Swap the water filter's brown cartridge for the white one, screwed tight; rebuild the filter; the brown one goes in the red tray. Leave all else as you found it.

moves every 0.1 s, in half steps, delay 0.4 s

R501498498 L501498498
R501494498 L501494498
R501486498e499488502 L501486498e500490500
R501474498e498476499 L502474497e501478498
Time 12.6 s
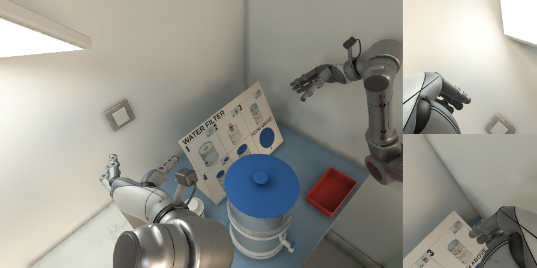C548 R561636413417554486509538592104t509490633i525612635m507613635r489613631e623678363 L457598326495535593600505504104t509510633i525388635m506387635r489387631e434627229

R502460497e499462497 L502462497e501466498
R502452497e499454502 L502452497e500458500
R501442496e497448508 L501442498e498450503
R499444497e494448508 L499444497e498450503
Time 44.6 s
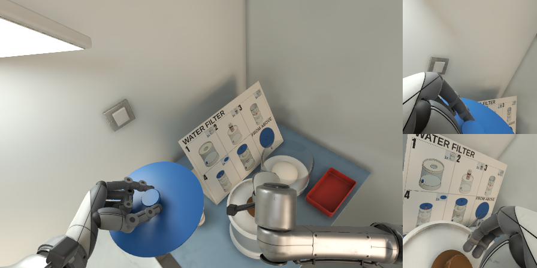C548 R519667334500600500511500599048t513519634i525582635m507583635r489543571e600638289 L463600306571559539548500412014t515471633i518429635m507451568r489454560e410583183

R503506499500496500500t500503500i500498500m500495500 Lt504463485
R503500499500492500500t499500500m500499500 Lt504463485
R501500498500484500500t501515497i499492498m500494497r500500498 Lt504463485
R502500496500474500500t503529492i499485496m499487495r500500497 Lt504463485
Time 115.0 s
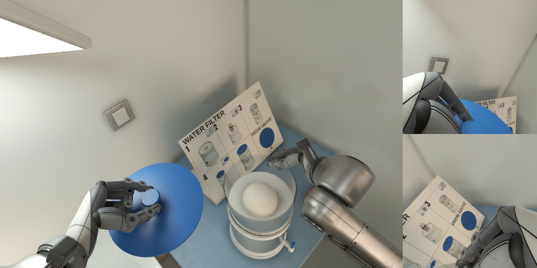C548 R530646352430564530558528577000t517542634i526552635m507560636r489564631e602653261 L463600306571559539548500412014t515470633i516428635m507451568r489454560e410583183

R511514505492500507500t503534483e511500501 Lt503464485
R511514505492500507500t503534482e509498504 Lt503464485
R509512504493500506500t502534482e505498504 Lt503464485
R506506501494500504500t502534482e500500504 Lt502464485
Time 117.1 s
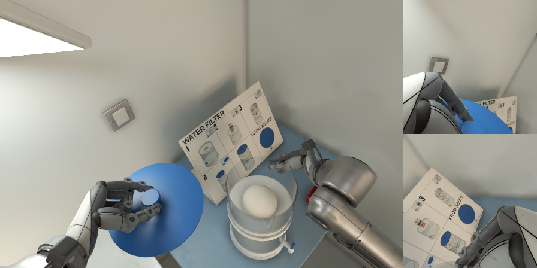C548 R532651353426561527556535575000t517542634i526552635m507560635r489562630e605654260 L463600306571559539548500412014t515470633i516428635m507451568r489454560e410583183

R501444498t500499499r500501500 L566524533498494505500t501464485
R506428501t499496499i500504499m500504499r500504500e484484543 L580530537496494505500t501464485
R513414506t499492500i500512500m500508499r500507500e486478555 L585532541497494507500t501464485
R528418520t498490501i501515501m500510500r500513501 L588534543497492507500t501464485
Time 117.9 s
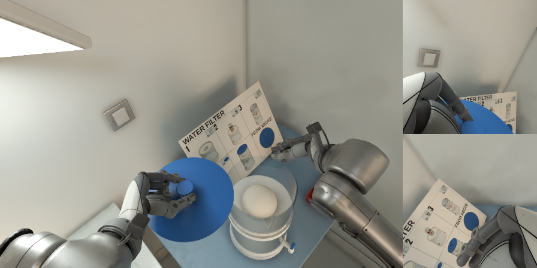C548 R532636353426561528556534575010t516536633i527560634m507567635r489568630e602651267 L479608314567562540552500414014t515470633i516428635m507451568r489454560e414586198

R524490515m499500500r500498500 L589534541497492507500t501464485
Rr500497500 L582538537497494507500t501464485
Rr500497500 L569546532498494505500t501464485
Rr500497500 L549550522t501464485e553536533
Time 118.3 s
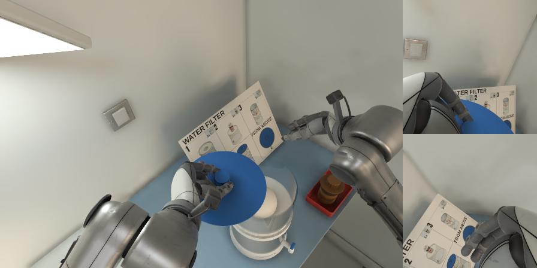C548 R543627362426561528556535575033t515526634i525575636m507576636r489582631e605647276 L497615324563566542556499417014t515470633i516428635m507451568r489454560e425594214

L526548510499496502500t501464485e536534512
L511540501t500464485i506535484e520526500
L502528496t500464485
L502520496t501464485
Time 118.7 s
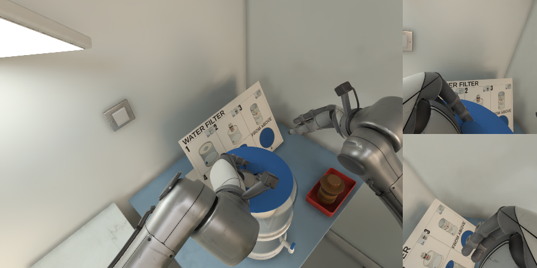C548 R546626365426561528556535575034t514525634i525575636m506576636r489579631e608646277 L514624333558569543559500420014t515470633i516428635m507451568r489454560e439599228

L503512499t500464485i503535484
L505508502t501464485
L509504504t501464485
L509502504503500499500t501464485
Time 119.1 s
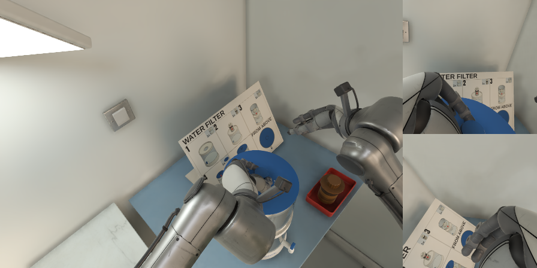C548 R546626365426561528556534575034t514525634i525575636m506576636r489577631e607646277 L518633334557570543561500420014t515470633i519428635m507451568r489454560e444605229

L506502501504500495500t501464485i503534485
L503506499505500494500t501464485
L499508497505500494500t502464485
L497508497506500492500t501464485
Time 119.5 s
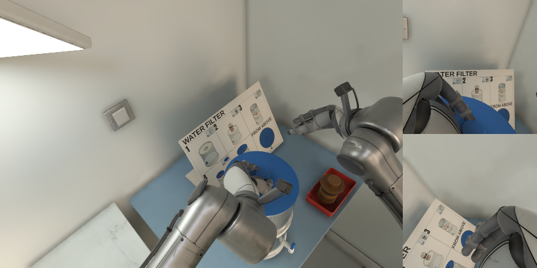C548 R546626365426561528556534575034t514525634i525575636m506576636r489577631e608646277 L519635335557570543561500421014t515470633i519428635m507451568r489454560e445606230

L498508495506500492500t501464485
L496506494506500492500t501464485
L496504494505500494500t501464485
L496502494t501464485
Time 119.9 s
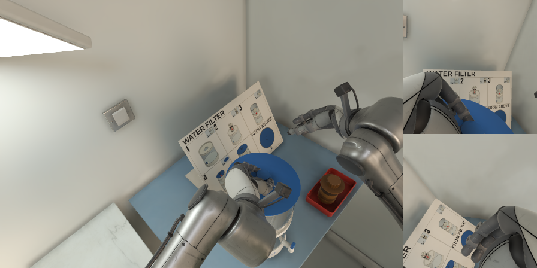C548 R546626365426561528556534575034t514525634i525575636m506576636r489577631e607646277 L519636336559567546561500421014t515470633i516428635m507451568r489454560e446608228

Lt501464485
Lt501464485
Lt501464485i506535485
Lt501464485
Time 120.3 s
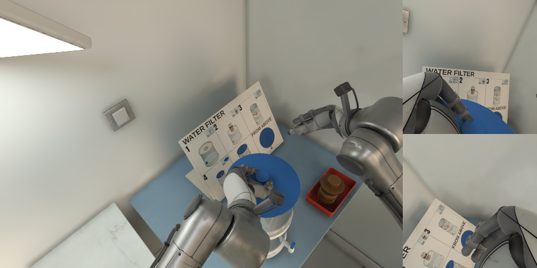C548 R546626365426561528556534575034t514525634i525575636m506576636r489577631e608646277 L519638335563561548561500421014t515470633i516428635m507451568r489454560e445612225

Lt501464485
Lt501464485
R495498496 Lt501464485
Lt501464485
Lt501464485
Lt501464485
Lt501464485
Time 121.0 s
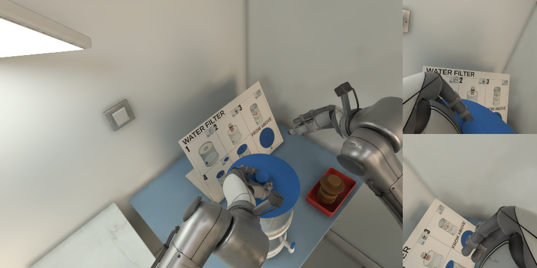C548 R546626365426561528556534575034t514525634i525575636m506576636r489577631e608646277 L519638335563561548561500421014t515470633i517428635m507451568r489454560e445612224

R500498496t500499500i500501500m500501500r500501500 Lt500471490i504529489
R509498484t499496500i500505500m500504500r500504500 Lt500488497i501511497
R520496472t499492500i500508500m500508500r500507500 L499498497t500501500i499500500
R526496462t498490500i500510500m500510500r500510500 Li500499500
R527498460t498489500i500511500m500510500r500511500 L500494496
R526498462t499492500i500509500m500508500r500509500 L493484492t500500499i501500500
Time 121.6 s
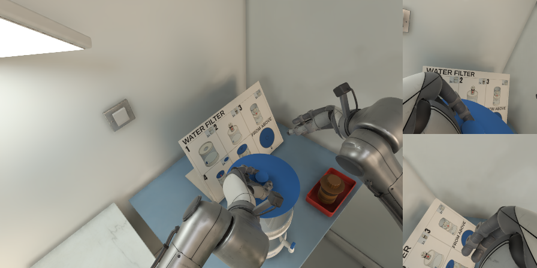C548 R545626364426561528556534575035t514525634i525576636m506576636r489577631e607646277 L519638335563561548561500421014t515470633i517428635m507451568r489454560e445612224

R528498462t499495500 L484470486t500502500i501498500
R526498462e524506480 L465456480503500499500t499507500i500494500m500501503r500501503
R527498460 L445450471t498510500i499490500m500502507r500502506
R526498462 L424450465501500498500t498510500i499488500m500502508r500502508
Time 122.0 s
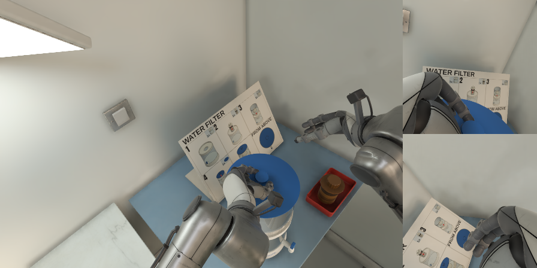C548 R550626358426561528556534575056t513515634i525587636m506587636r489588631e610648272 L519638335563561548561500421018t515473634i517426635m507451568r489454560e445612224

R526496462 L411452464501502498500t498510500i499489500m500500507r500502507
R526498463 L408452465502502496500t498509500i499489500m500499505r500501505
R524498467 L413454465t499509500i500491500m500499504
R515500476 L426460469i500495500
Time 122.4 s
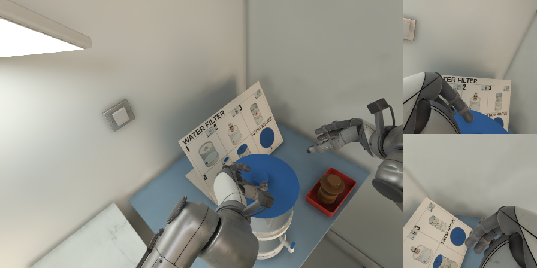C548 R556626351426561528556534575066t512510634i525592636m506592636r489593631e615650267 L512630332563561549561501421027t514479634i517419635m507453571r489455563e438608221

L441468475501500498500i500499500r500500501
L467482485
L487492494
hold
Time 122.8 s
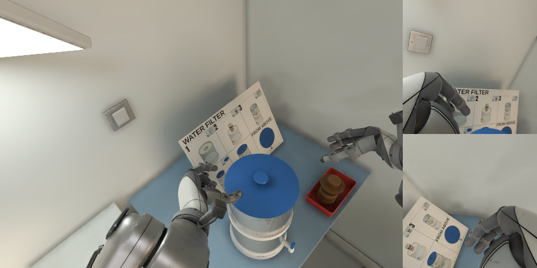C548 R561626344426561528556534575066t512510634i525592636m506592636r489593631e619652261 L494621325564559549561500421047t512492634i516405636m507453579r489457570e425599210

hold
hold
hold
R502498496
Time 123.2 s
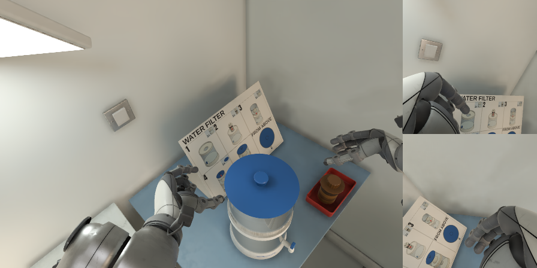C548 R562626342426561528556534575066t512510634i525592636m506592636r489593631e619652260 L486616322564558549561500421050t511494634i516403636m507453580r489457571e420594205

L499500497
R503498499
hold
L502498496
hold
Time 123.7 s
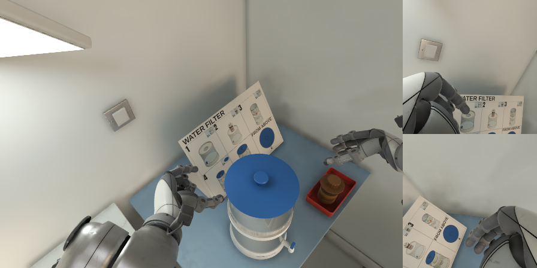C548 R562626342426561528556534575066t512510634i525592636m506592636r489593631e619652260 L486616322564559549561500421050t511494634i516403636m507453580r489457571e420594205

hold
hold
hold
hold
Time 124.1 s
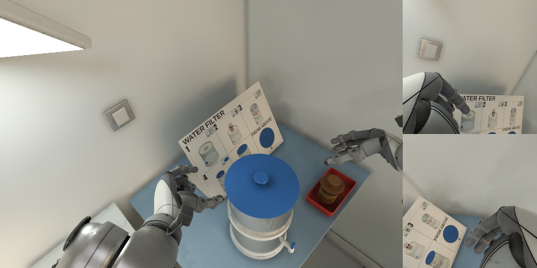C548 R562626343426561528556534575066t512510634i525592636m506592636r489593631e620652260 L486617322564559549561500421050t511494634i516403636m507453580r489457571e420594205

hold
hold
hold
hold
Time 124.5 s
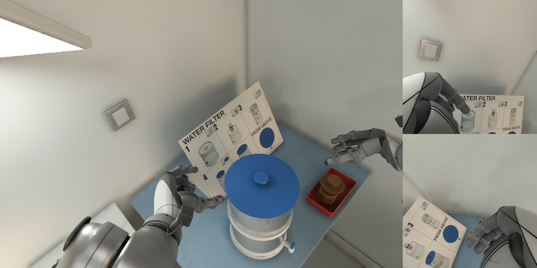C548 R562626343426561528556534575066t512510634i525592636m506592636r489593631e620652260 L486617322564559549561500421050t511494634i516403636m507453580r489457571e420594205

hold
hold
hold
hold
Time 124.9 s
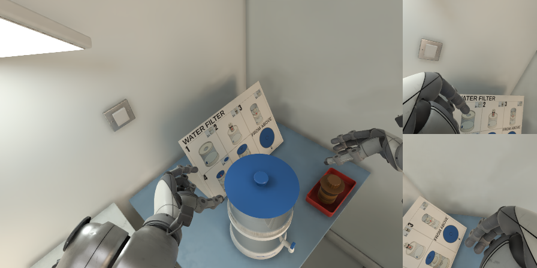C548 R562626343426561528556534575066t512510634i525592636m506592636r489593631e620652260 L486617322564559549561500421050t511494634i516403636m507453580r489457571e420594205

done
